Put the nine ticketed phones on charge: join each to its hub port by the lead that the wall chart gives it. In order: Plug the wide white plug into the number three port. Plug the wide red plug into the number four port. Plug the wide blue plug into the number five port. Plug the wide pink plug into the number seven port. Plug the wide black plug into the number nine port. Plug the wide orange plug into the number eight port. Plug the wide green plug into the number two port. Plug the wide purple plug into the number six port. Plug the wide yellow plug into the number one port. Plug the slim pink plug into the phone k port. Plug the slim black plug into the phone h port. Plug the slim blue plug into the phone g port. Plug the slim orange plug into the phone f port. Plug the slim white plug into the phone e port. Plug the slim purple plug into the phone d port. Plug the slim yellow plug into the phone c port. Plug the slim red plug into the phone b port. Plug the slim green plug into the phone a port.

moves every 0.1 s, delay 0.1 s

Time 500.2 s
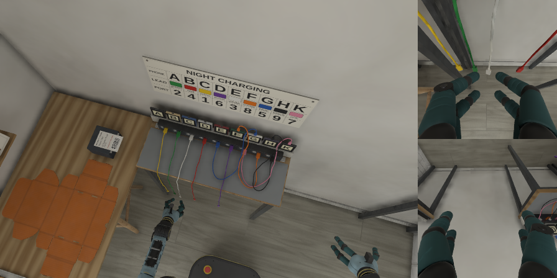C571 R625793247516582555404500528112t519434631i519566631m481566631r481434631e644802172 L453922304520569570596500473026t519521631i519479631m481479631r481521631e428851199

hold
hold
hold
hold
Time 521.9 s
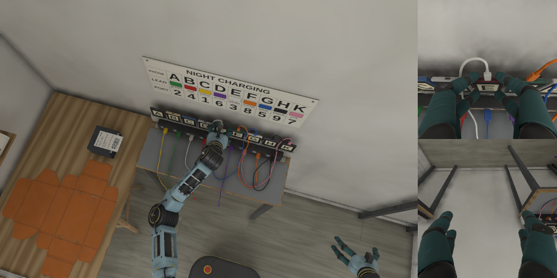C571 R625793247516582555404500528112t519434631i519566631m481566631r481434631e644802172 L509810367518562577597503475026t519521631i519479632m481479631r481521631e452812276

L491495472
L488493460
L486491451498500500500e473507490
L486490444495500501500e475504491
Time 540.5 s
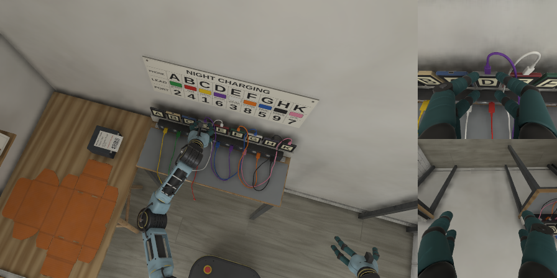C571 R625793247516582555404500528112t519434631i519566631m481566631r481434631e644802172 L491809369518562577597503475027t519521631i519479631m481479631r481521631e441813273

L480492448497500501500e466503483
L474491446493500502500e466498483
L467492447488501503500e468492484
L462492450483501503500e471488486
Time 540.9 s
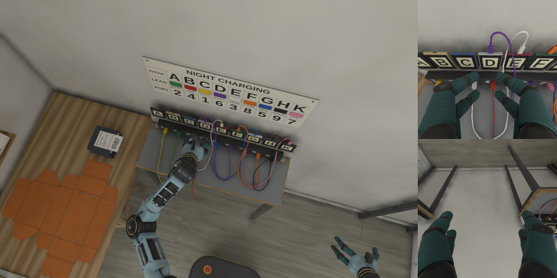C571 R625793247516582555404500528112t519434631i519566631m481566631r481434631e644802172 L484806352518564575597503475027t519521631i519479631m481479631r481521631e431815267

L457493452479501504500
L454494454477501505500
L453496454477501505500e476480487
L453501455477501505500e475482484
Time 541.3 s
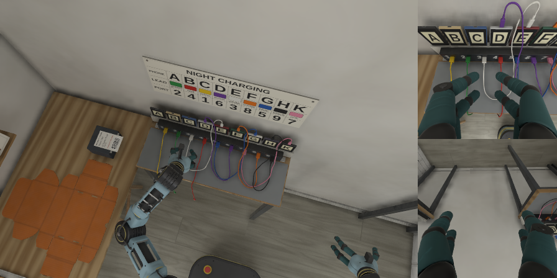C571 R625793247516582555404500528112t519434631i519566631m481566631r481434631e644802172 L471805336515579560596502473027t519521631i519479631m481479631r481521631e422811263

L455511456479500504500
L458521458481500504500
L460533459484500504500
L462540461486500503500
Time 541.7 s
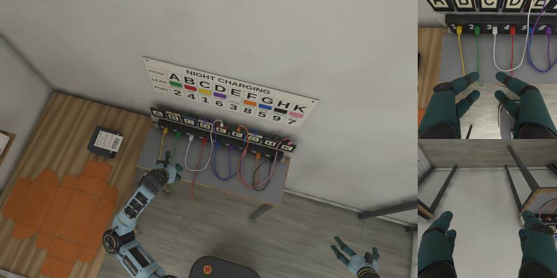C571 R625793247516582555404500528112t519434631i519566631m481566631r481434631e644803172 L457809323512590542596500473027t519521631i519479631m481479631r481521631e412807256

L467542463488500503500e465482450
L472539466490500503500e478496461
L475539469491501503500e491521471
L474544470491501503500e499540473
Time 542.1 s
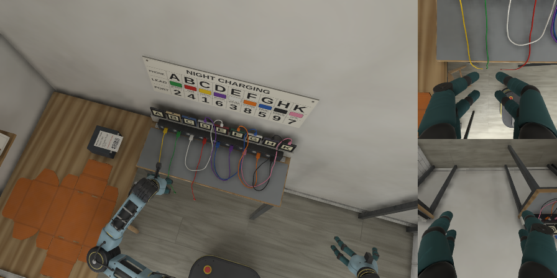C571 R625792247516582555404500528112t519434631i519566631m481566631r481434631e644802172 L446822311509595531596500473027t519521631i519479631m481479631r481521631e401804241

L472550471492500503500e504548471
L474556474e507548466
L479561480498499501500e509545463
L485566487501499500500
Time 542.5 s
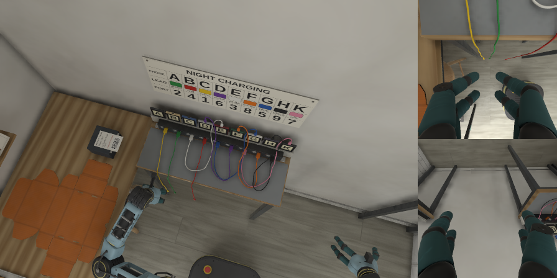C571 R625793247516582555404500528112t519434631i519566631m481566631r481434631e644803172 L439838303508597524596499472027t519521631i519479631m481479631r481521631e402818232

L489569493503499500500
L492570496505499500500
L493571497506500499500
L494571498507500499500
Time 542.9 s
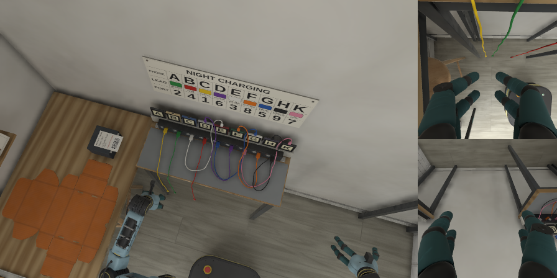C571 R625793247516582555404500528112t519434631i519566631m481566631r481434631e644802172 L435857301508596526596499473027t519521631i519479631m481479631r481521631e406830220

L496571500509500498500e515521467
L498571503512500497500e518520468
L500571505515500496500e521521469
L501570507519500495500e525523470
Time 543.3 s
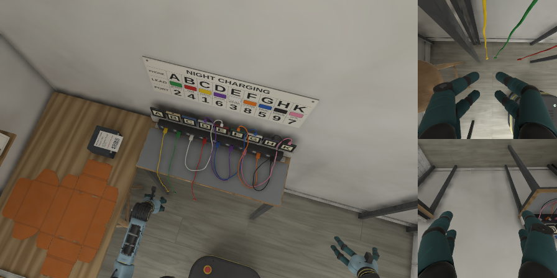C571 R625793247516582555404500528112t519434631i519566631m481566631r481434631e644802172 L434882302511593536596499473027t519521631i519479631m481479631r481521631e410837209

L503569509521499495500e529524474
L505568511522497495500e532525481
L507565512521494496500
L510561514518490497500
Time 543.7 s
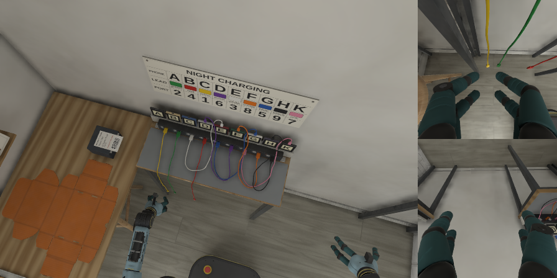C571 R625793247516582555404500528112t519434631i519566631m481566631r481434631e644802172 L434904306515582555597499474027t519521631i519479631m481479631r481521631e418844201

L512556514516487498500
L513549514513485498500
L514540513510486499500
L512530510507489499500
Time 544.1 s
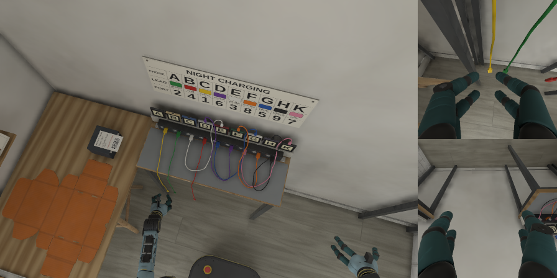C571 R625793247516582555404500528112t519434631i519566631m481566631r481434631e644802172 L436921311509572569599500488027t519521631i519479631m481479631r481521631e431853201

L511520507505492499500
hold
hold
L502501501
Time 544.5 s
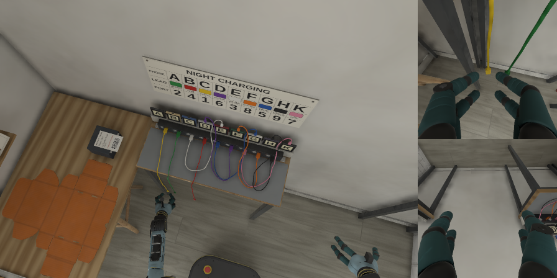C571 R625793247516582555404500528112t519434631i519566631m481566631r481434631e644802172 L439928313503568573600499496027t519521631i519479631m481479631r481521631e441858204

hold
hold
hold
hold
L500502502501500500500
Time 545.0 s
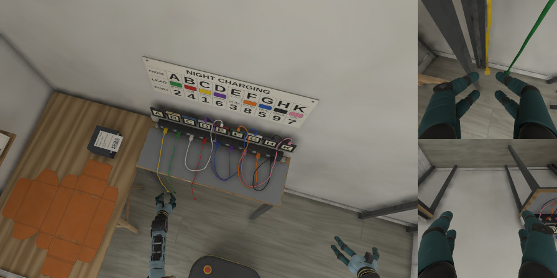C571 R625793247516582555404500528112t519434631i519566631m481566631r481434631e644802172 L439928313503568573600499497027t519521631i519479631m481479631r481521631e442858204

L500505504502500500500
L500509508504500499500
L500513511506500499500
L500514512506500499500
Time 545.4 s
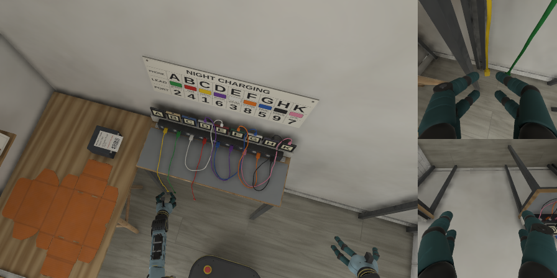C571 R625793247516582555404500528112t519434631i519566631m481566631r481434631e644802172 L439930315503566575600499497027t519521631i519479631m481479631r481521631e442858206

L500512511505500499500
L499508508504500499500
hold
hold
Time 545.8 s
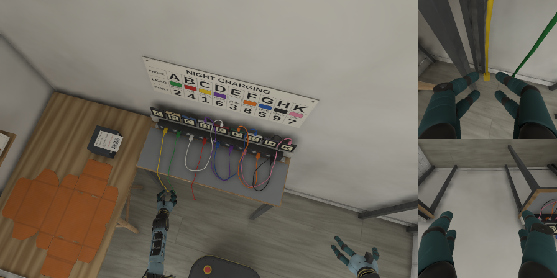C571 R625793247516582555404500528112t519434631i519566631m481566631r481434631e644802172 L439933319504562579600498497027t519521631i519479631m481479631r481521631e440858211

hold
hold
hold
Lt500495500i500504500m500505500r500495500
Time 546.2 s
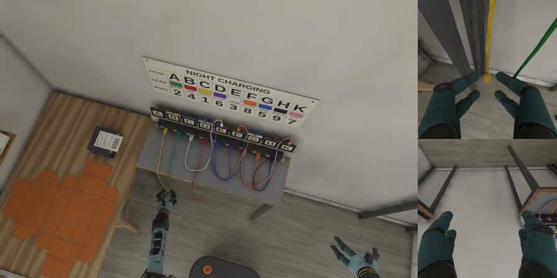C571 R625793247516582555404500528112t519434631i519566631m481566631r481434631e644802172 L439933319504561579600498497027t519521631i519479631m481479631r481521631e439857212

hold
Lt500495500i500504500
Lt500495500i500504500m500505500r500495500
Lt500495500i500504500m500505500r500495500
